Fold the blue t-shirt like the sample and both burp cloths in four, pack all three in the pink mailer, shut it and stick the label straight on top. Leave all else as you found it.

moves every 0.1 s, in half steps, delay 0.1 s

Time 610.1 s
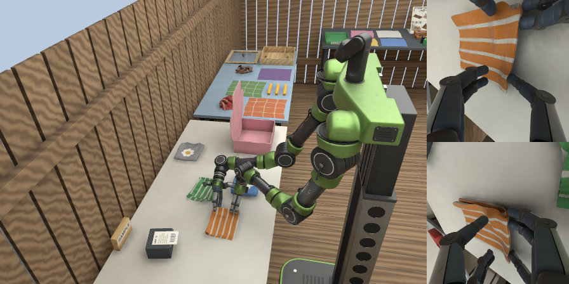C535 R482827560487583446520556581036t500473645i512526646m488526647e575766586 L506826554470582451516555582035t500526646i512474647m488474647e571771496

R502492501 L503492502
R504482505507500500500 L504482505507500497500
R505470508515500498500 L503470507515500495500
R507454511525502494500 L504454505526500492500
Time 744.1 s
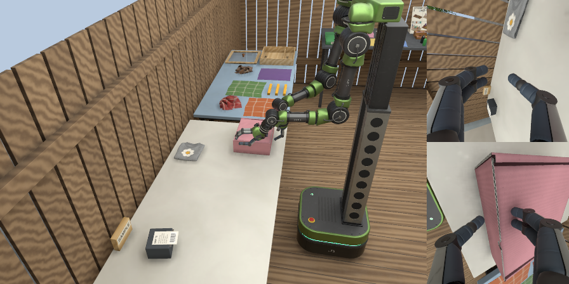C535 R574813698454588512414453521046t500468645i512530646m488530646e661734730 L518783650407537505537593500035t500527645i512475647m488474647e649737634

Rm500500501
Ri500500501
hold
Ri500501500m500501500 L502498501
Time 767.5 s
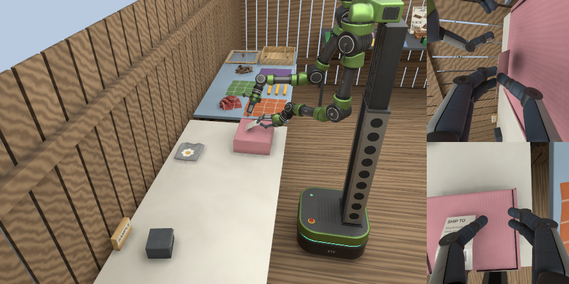C535 R542793745470595508525500597035t500474646i512525646m488525646e648731744 L556796717406521528519598491000t500506645i512493646m488494646e652737636

hold
hold
L500498496
Lt500493497m500508496
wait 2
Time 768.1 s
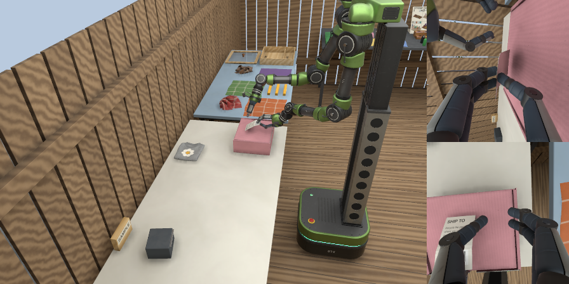C535 R542793745470595508525500597035t500474646i512525646m488525646e648731744 L556796716406521528519598491000t500506645i512493646m488494646e652737636

hold
L502506501497500501500
L502512504
L502518504496500500500
L503518502498500496500
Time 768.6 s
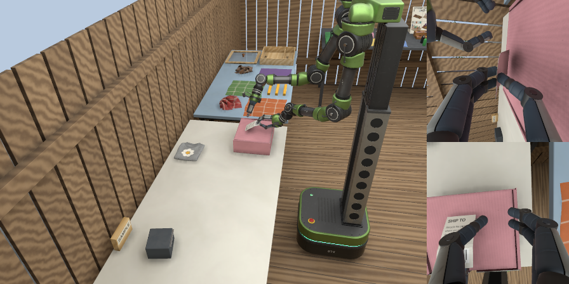C535 R542793745470595508525500597035t500474646i512525646m488525646e648731744 L556797717406521528519598489000t500506645i512493646m488494646e652737637

L507518497496500488500
L510516495494500480500
L512516496492500471500
L511514497491500469500
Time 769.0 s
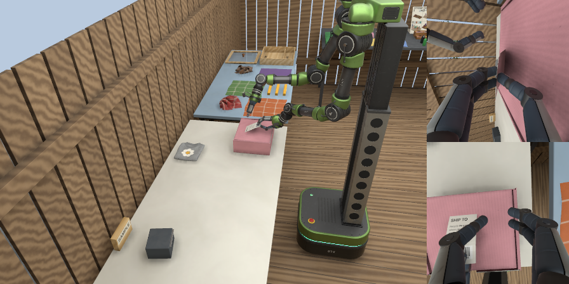C535 R542793745470595508525500597035t500474646i512525646m488525646e648731744 L557801716409531527528595486000t500506645i512493646m488494646e651737638

L510514499492500467500
L507512500492500467500
L505512499493500470500
L504510498494500475500
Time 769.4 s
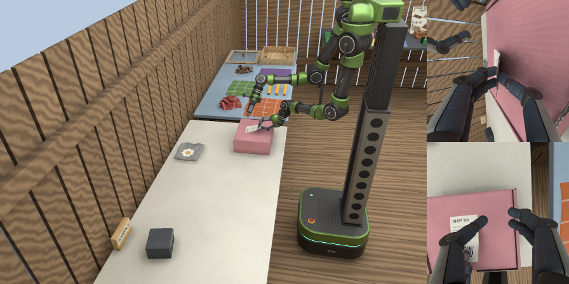C535 R542793745470595508525500597035t500474646i512525646m488525646e648731744 L559804716416548525545588482000t500506645i512493646m488494646e649736640

hold
L503502499498500492500
L503500499
hold
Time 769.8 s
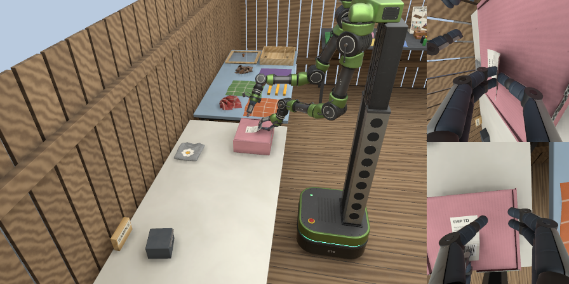C535 R542793745470595508525500597035t500474646i512525646m488525646e648731744 L559805716420554524551584481000t500506645i512492646m488494646e648736641

hold
R500500488499500497500
R497502475499500495500t500501499
R494506456498500492500t500504499i500498500m500498500
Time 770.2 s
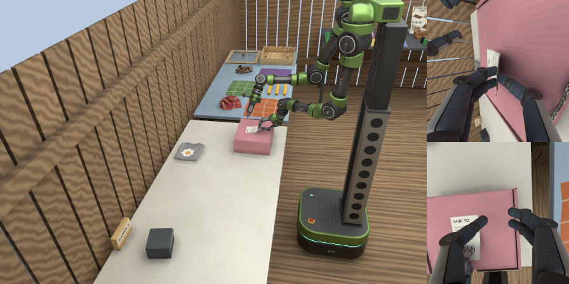C535 R542794743471595507525500597034t500474645i512525646m488525646e647730744 L559805716420555524551584481000t500506645i512492646m488494646e647736641

R491510445497500489500t500501500i500501500m500501500
R492514439497500489500t500503500i500498500m500498500
R492516437496500488500t500499500i500501500m500501500
R495520439496500488500t500499500i500499500m500499500
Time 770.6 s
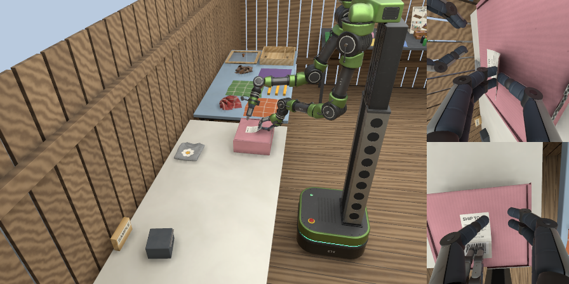C535 R540796734477597506525500597031t500476645i512524646m488524646e643729741 L559805716420555524551584481000t500506645i512492646m488494646e647736641

R493524442496500488500
R494530445497500489500
R496534449497500489500
R499532455
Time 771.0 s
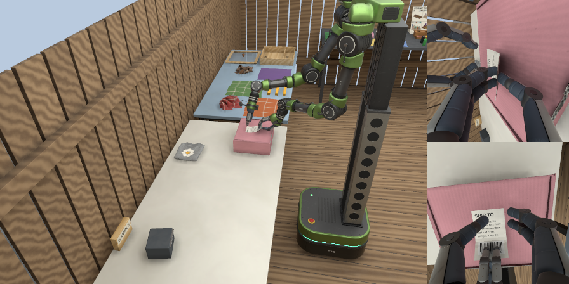C535 R539801725484599504525500597032t500475645i512524646m488524646e637726739 L559805716420555524551584481000t500506645i512492646m488494646e647736641

R499526467499500495500
R501524479
R501522491
R502520497
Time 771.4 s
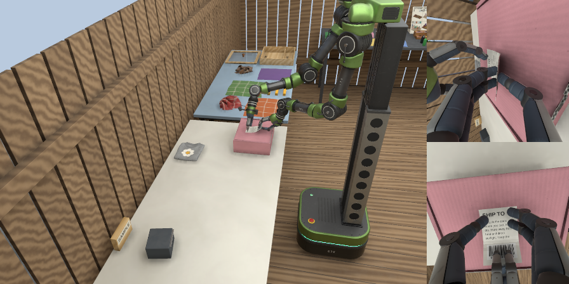C535 R539806720486599504525500597032t500475645i512524646m488524646e633724737 L559805716420555524551584481000t500506645i512492646m488494646e647736641

R503516499
R501510498
R503510499
R501508498m500500501
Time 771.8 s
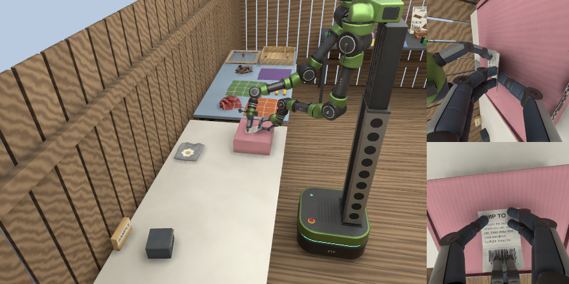C535 R539808720487599504525500597032t500475645i512524646m488524646e632723737 L559805716420555524551584481000t500506645i512493646m488494646e647736641

Li500508496
Rt500502500i500499500m500500501
Rt500505499i500496500m500497500
Rt500507498i500495499m500495499
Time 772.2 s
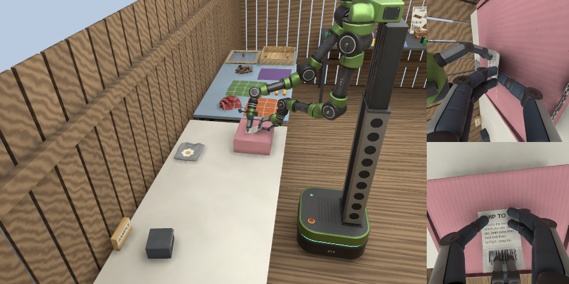C535 R539808720487599504525499597030t500477645i512523646m488524646e632723737 L559805716420555524551584481000t500506645i512493646m488494646e647736642

hold
Rt500496501i500503500m500501501
Ri500504501m500502502
Lt500496498i500504498m500504498
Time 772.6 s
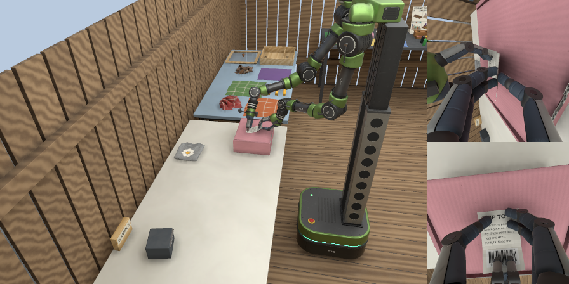C535 R539808720487599504525499597027t500478644i512522646m488523645e632722737 L559805716420555524551584481000t500506645i512493646m488494646e647736641

Rt500496502m500502503 Lt500499500i500500501m500501500
Rt500496501 Lt500502500i500499500m500498500
Lt500503500i500497500m500497500
Rm500502502 L500498500t500504500i500496500m500496500
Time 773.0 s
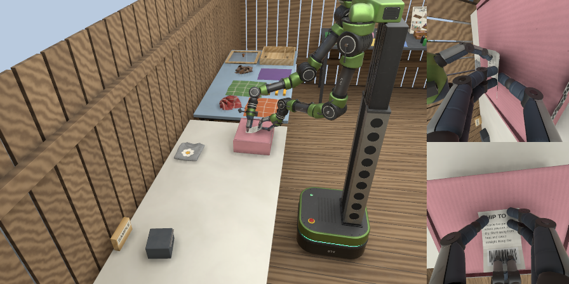C535 R539808720487599504525499597031t500475646i512523646m488523646e632722737 L559805716420555524551584481000t500508645i512491647m488493646e647736641

Rm500503502 Li500497500m500497500
Lt500502500
Lt500502500
L501498498t500506500i500497500m500496500
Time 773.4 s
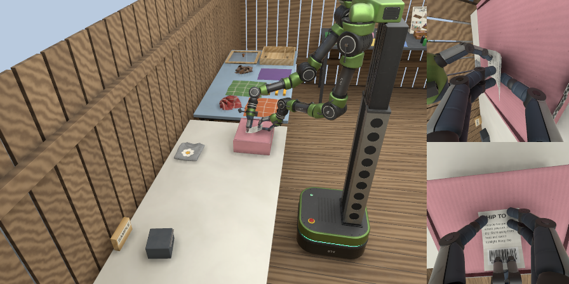C535 R539808720487599504525499597033t500474646i512523646m488523646e632722737 L559805716420555524551584481005t500511645i512488647m488490646e647736642

Rt500501500 L503498499t500506500
Rm500504502 L507496497t500508500i500495500m500494500
L512496496t500506500
Rt500501500 L520496494t500506500i500496500m500495501
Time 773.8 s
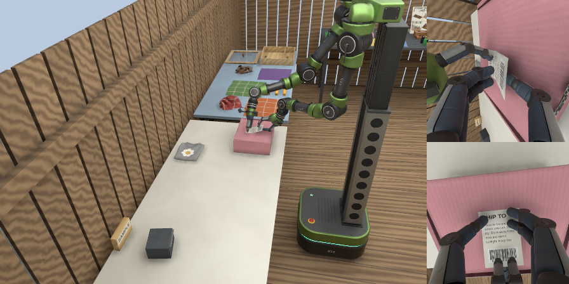C535 R539808720487599504525499597032t500474646i512523646m488523646e632722737 L559804716420554524551584481019t500520646i512484647m488484646e648736641

R504508500499498502500 L530496490t500504499i500497500
Rt500501500 L540494489t500504499i500496500m500496500
Rm500505502 L545492488m500497500
L547488484t500504499i500496500m500496500
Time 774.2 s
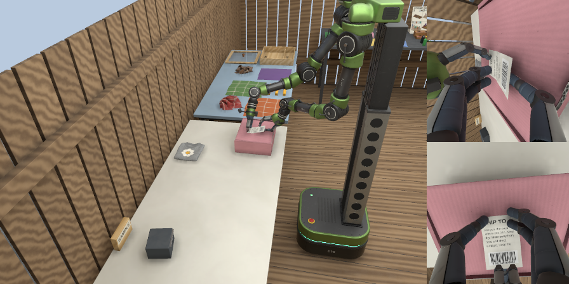C535 R539808720487599504525499597030t500475645i512523646m488522646e632723737 L564803715420554524551584481028t500525645i512480647m488480647e650737638

L547482477
Rm500506502 L540472466t500504499i500495500m500495500
Rt500499500 L527460451
Rm500506502 L510452434t500505500i500495500m500495500
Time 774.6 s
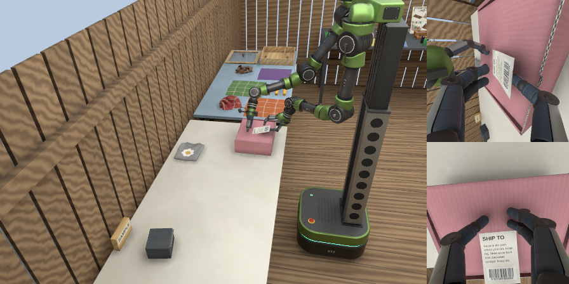C535 R539808720487599504524499597031t500475646i512523646m488523646e631722737 L570800710420555524551584481037t500529644i512476647m488476647e656737631

L493446419
L474448407t500505500i500495500m500495500
Rm500506502 L456452403499500502500
R503508502 L441458401t500505501i500495500m500495500
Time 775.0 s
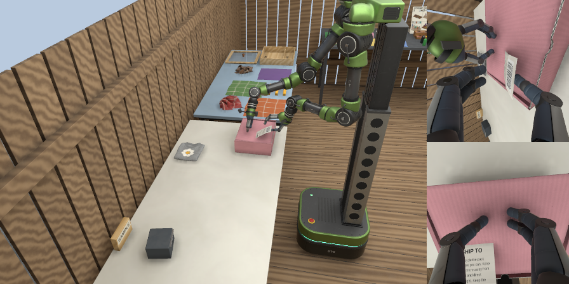C535 R539808720487599504524499597031t500475646i512523646m488523646e631722737 L568792698420555525551584481046t500534645i512471647m488471647e661737625

Rm500507502 L431462402
Rm500507503 L430468404t500505501i500495500m500495500
L427474409t500504500
L433480417t500506500i500495500m500495500
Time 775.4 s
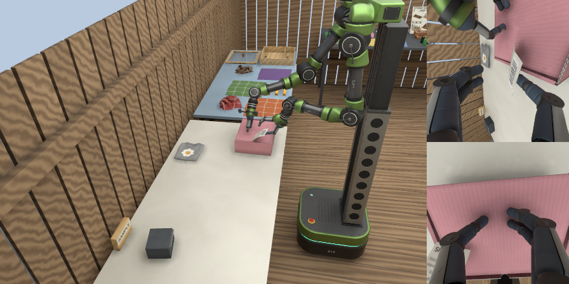C535 R539808720487599504524499597032t500475645i512523646m488523646e631722737 L556786679420555525551584480057t500540646i512466647m488466647e666736625

L444486434
L463492454t500502500
Rm500508503 L481496474
Lt500499500
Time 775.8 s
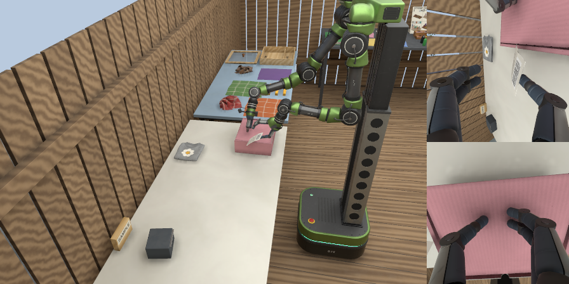C535 R539808720487599504525499597032t500475645i512523646m488523646e631722737 L548784670420554525551584480064t500543646i512463647m488463647e664737628

Lt500498500
Lt500497500
Lt500497500
Lt500497500
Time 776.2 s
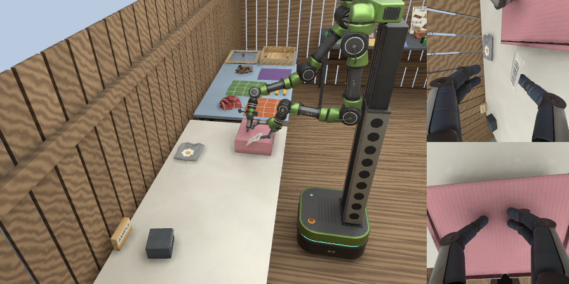C535 R539808720487599504525499597032t500475645i512523646m488523647e631722737 L548784669420554524551584480061t500541646i512463647m488463647e664737628

Rm500509502
L501500503t500498500
hold
Rm500509503
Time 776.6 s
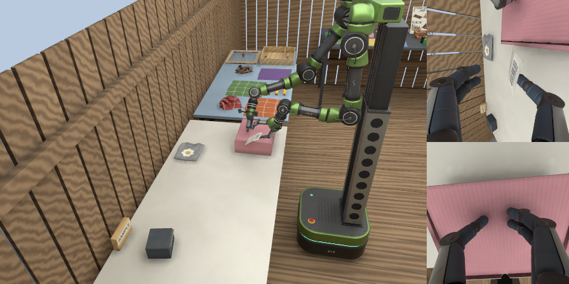C535 R539808720487599504525499597032t500475645i512523646m488524646e631722737 L548784670420554524551584480059t500539646i512463647m488463647e664737628

hold
hold
hold
R505498503 L503498511
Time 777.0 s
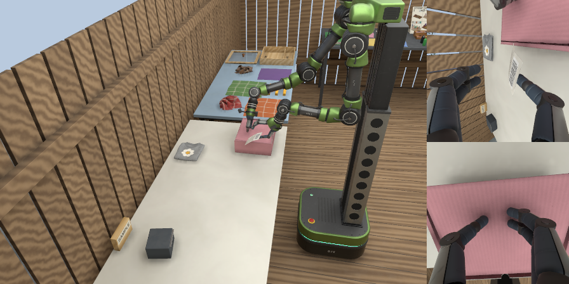C535 R539808720487599504525499597032t500475645i512523646m488524646e631722737 L548784670420554524551584480059t500539646i512463647m488463647e664737628

R504488505499500502500 L504496521500498500500
R505474508500500504500 L507494535500496500500t500500499
R504462509 L511492544497494501500
R503460514501500505500m500496499 L513492548497494501500
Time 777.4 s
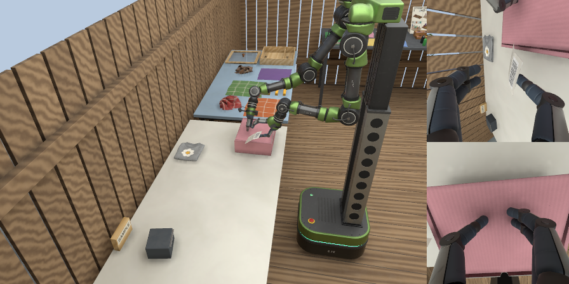C535 R539805721485599504525500597036t500475645i512523646m488532649e634724738 L548783674419554522551584481059t500538645i512463647m488463647e663737628

R505466519501500505500m500493498 L514494550497494501500t500501500
R505472526m500493498 L514498550499494502500
R504476535500500504500 L511500551499494502500
R505478543501500505500m500498499 L511500551499494502500
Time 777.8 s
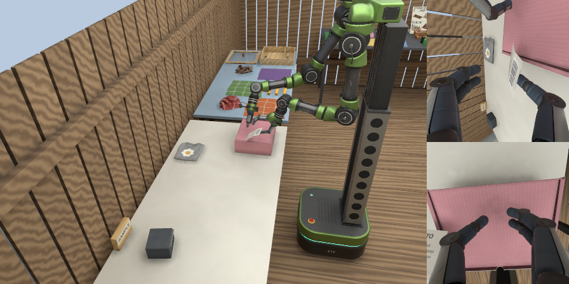C535 R539800725483598504525500597032t500475645i512523646m488525647e638726739 L550783683418554519551584482059t500539645i512463647m488463647e660737629

R504482547501500505500 L510498553497494501500t500501501
R508484549501500505500 L513498552497494501500
R509486547 L512498554497494501500
R508488545501500505500 L513498552499494502500
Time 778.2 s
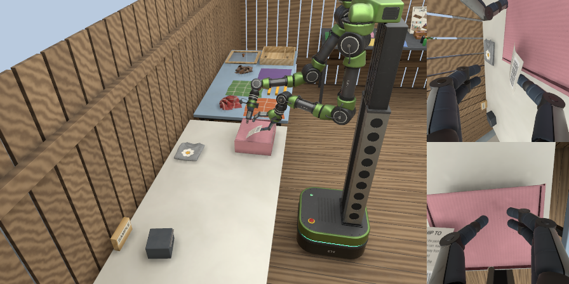C535 R540797733480598505525500597032t500475645i512523646m488524647e640727741 L552783691417554515551584482060t500540646i512463647m488463647e656737631

R507490539 L511498551499494502500t500499500
R505492534502500504500 L511500551499494502500
R504494528 L511502551498494499500
R505494526501500503500 L510502553498494499500
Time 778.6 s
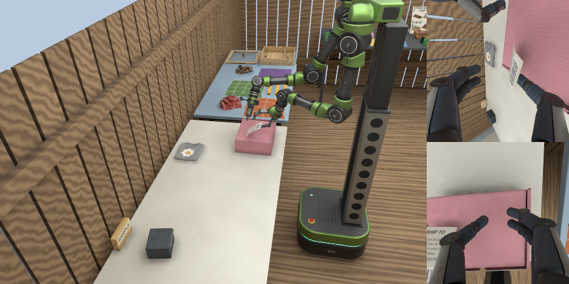C535 R540796739478597505524500597032t500475645i512523646m488524647e642728743 L553783700416553511551584483060t500539646i512462647m488463647e652737635

R505494526501500503500 L511504551498494499500
R506494525501500503500 L511504551499494502500
R505496522 L509506550499494502500
R505496519501500503500 L509508550499494502500
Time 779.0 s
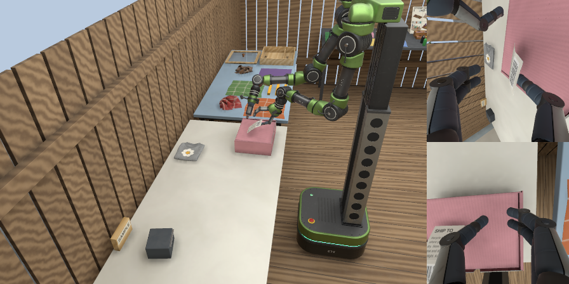C535 R541795743476597506524500597032t500475645i512523646m488524647e643728744 L554784708416553508552584484060t500539646i512462647m488463647e648736641

R505496519 L509508550
R503498514501500503500 L509508543497496501500
R503498511 L505506534t500499499
L505502519
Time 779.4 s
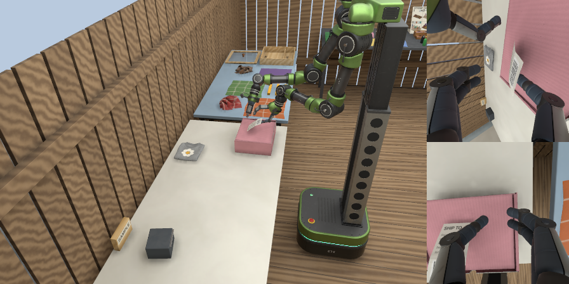C535 R541795746475597506524501597032t500475645i512523646m488524647e644729745 L555785716415553505552584485059t500539646i512462647m488463647e645735646

R503498502502500501500
hold
hold
hold
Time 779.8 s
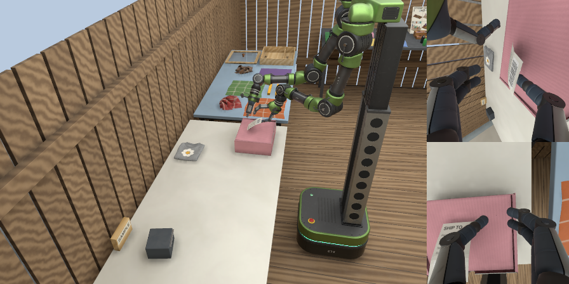C535 R541795746475597506524500597032t500475645i512523646m488524647e644729745 L555786717415553504552584485059t500538645i512462647m488463647e644735647

Lt500501501
hold
hold
L502500497
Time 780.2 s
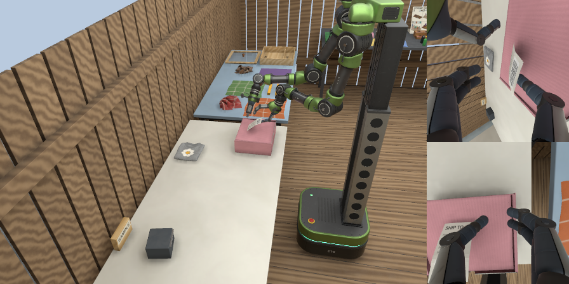C535 R541795746475597506524500597032t500475645i512523646m488524647e644729745 L555786717415553504552584485060t500539646i512462647m488463647e644735647

R501498498
hold
L501498498
hold
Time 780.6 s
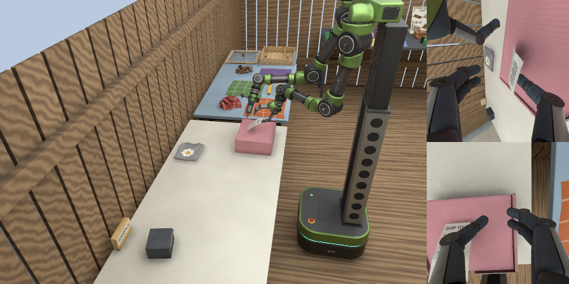C535 R541795746475597506524500597032t500475645i512523646m488524647e644729745 L555786717415553505552584485060t500539646i512462647m488463647e644735647

hold
L501504498
L501512498
L501516498
L504518498
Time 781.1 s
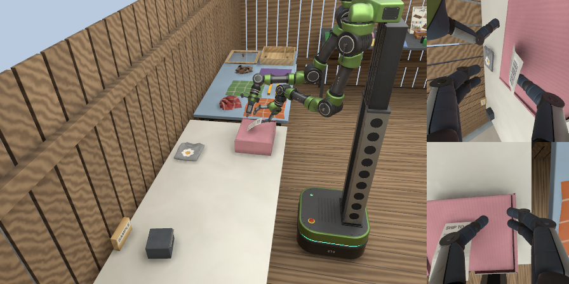C535 R541795746475597506524500597032t500475645i512523646m488524647e644729745 L555786717415553505552584485060t500539646i512462647m488463647e644735647

L507518497t500499499
L512518496502500501500
L515518495
L518518494502500504500
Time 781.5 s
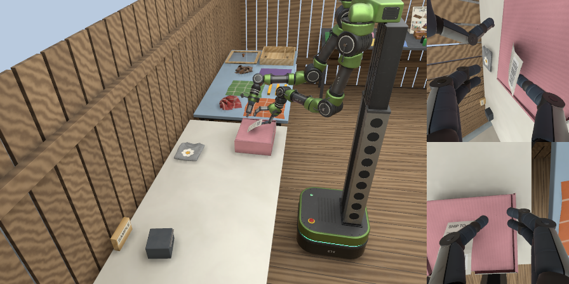C535 R541795746475597506524500597032t500475645i512523646m488524647e644729745 L556790717415553505552584485059t500538645i512462647m488463647e645735647

L520524494501500505500t500501500
L522530495502500508500
L520534494502500508500
L518536494502500508500t500501501
